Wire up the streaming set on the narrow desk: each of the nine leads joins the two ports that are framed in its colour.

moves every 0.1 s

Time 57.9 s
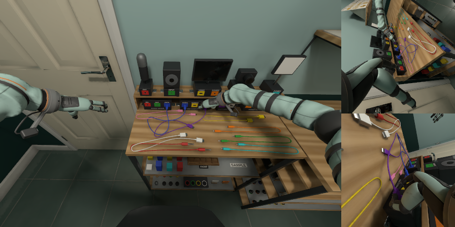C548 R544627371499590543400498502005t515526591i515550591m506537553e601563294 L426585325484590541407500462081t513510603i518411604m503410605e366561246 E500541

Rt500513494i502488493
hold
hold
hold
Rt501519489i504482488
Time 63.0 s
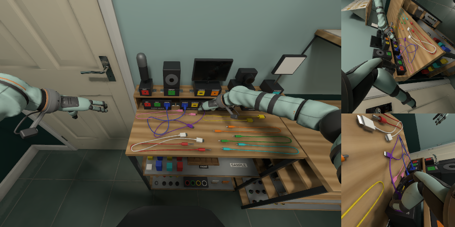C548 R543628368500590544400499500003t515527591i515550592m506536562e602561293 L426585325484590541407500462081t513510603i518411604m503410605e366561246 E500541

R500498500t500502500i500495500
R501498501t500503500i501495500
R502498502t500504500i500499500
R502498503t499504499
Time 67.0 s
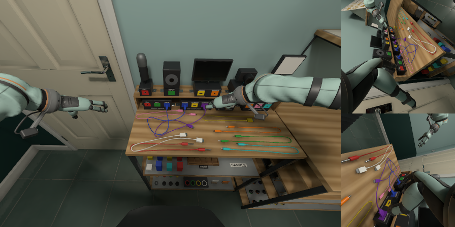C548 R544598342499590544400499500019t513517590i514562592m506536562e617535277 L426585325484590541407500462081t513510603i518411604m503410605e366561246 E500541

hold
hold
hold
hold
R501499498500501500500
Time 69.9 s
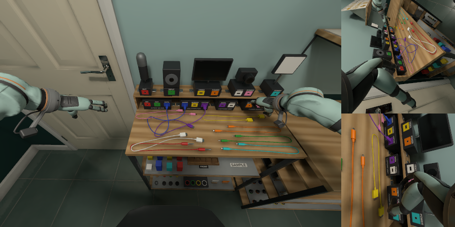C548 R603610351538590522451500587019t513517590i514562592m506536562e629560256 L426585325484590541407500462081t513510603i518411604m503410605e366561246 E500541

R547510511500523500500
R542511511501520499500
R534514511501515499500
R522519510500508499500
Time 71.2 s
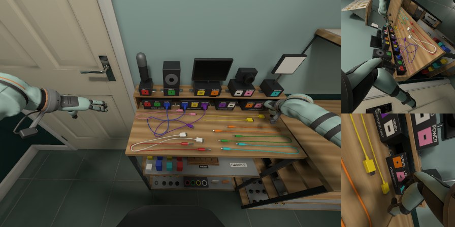C548 R624624360543590509480500598019t513517590i514562592m506536562e624571263 L426585325484590541407500462081t513510603i518411604m503410605e366561246 E500541

R501516506
R500519507t500499500
R500519505
R500515503
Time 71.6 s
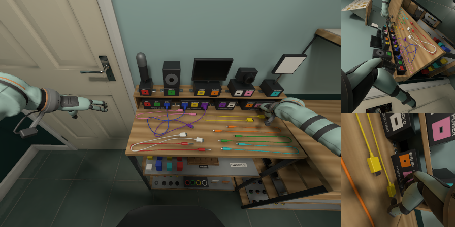C548 R625633363543590509480500598021t513516590i514563592m506536562e621576266 L426585325484590541407500462081t513510603i518411604m503410605e366561246 E500541

R499510500500501500500
R499504498500504500500
R499501496500507500500t500503500i500497500
R498499496501512500500i500497499
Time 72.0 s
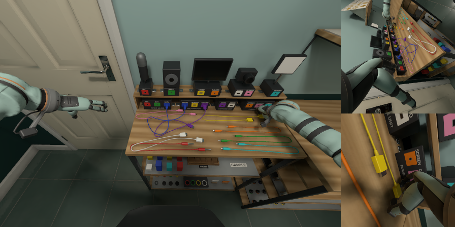C548 R624636363543590507484500599021t513516590i514563592m506536562e619579266 L426585325484590541407500462081t513510603i518411604m503410605e366561246 E500541

R498498498501516499500t500502500i500498500
R498498498500515499500t500502499i500497499
R498498498500511500500t501506498i501494498m500500498
R499498499500506500500t501500500i500499500m499500500
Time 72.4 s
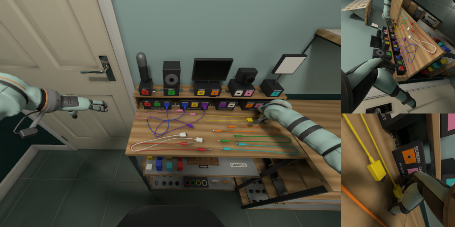C548 R624636362544590497506500600015t514520590i514559591m506536562e617582268 L426585325484590541407500462081t513510603i518411604m503410605e366561246 E500541

Rt500499501i500501501
hold
hold
Rt500499500
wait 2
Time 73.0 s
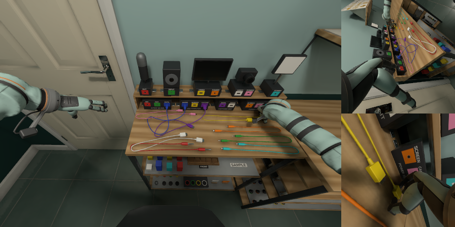C548 R624636362544590497508500600016t514519591i514560592m505536562e616582269 L426585325484590541407500462081t513510603i518411604m503410605e366561246 E500541

R498499500500499500500
R496500500500498500500
R496500500500497500500
R496500500i500501500
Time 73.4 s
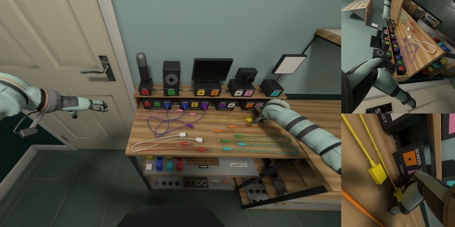C548 R622636363544590498505500600017t514519590i514560591m505536562e616582269 L426585325484590541407500462081t513510603i518411604m503410605e366561246 E500541

hold
hold
Rt500503500i500498500
Rt501505500i501496500
hold
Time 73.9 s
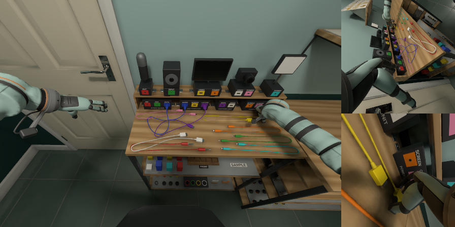C548 R622637363544590498505500600014t514520590i514559591m505536562e616582269 L426585325484590541407500462081t513510603i518411604m503410605e366561246 E500541

Ri501496500
Rt500502500i500496501
Ri500496501
Rt500502500i500496500
Rt500499500i500499500
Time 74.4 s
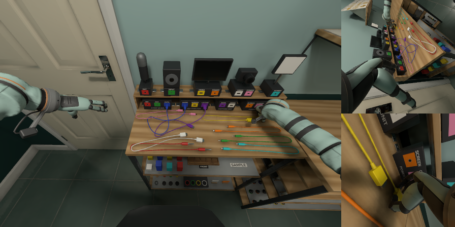C548 R622636363544590498505500600009t514524591i515554592m505536562e616582269 L426585325484590541407500462081t513510603i518411604m503410605e366561246 E500541

Rt500501499i500497499m501500499
Rt501504498i501495498m501500498
Rt501505498m500500497
Rt501506498i501494498m500500497
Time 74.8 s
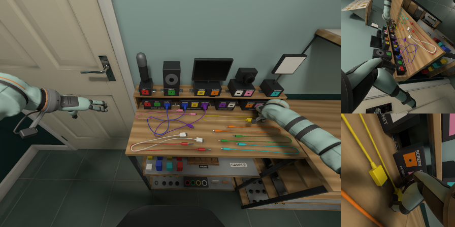C548 R622637363544590498505500600008t515524590i515553591m505536560e616582269 L426585325484590541407500462081t513510603i518411604m503410605e366561246 E500541

Rm500500497
Ri501494498m500500497
Rt500506498
R500498499t500508497i501492497m500500497
R500490497t501514494i502487494
R499479496500499500500t502515493i503485492m500501498
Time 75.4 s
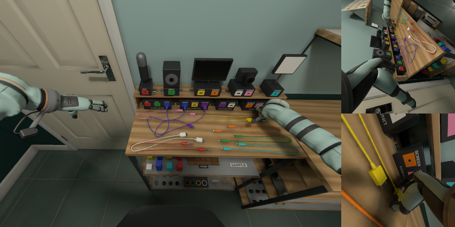C548 R622636363544590498505500600007t514525590i515553591m505536555e617582269 L426585325484590541407500462081t513510603i518411604m503410605e366561246 E500541

R495468494500497500500t501511495i502489494m500501498
R489459491500495500500t501508496i502492496
R481452489500487500500t501509496i502491496m500501499
R475447487500478500500t501511495i502489495
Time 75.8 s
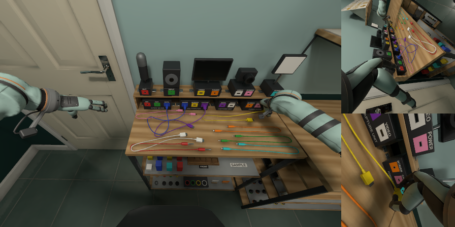C548 R617619359544590503494500600008t515525590i515553592m505537553e622574265 L426585325484590541407500462081t513510603i518411604m503410605e366561246 E500541

R469447486500474500500t501513494i502488493
R464450487499474500500t501514493i502486492
R456460489499474501500t502516492i503485491
R448471491500474501500t502518491i504483490
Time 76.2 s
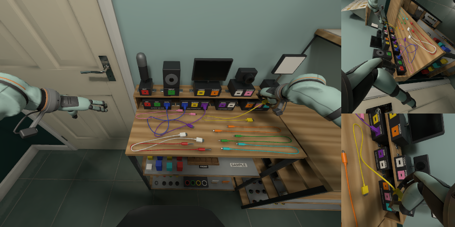C548 R601599355540590519457500590008t515525590i515553592m505538553e627562260 L426585325484590541407500462081t513510603i518411604m503410605e366561246 E500541

R443483493500473501500
R440492494499473501500
R438498495499473501500
R438501497500474501500
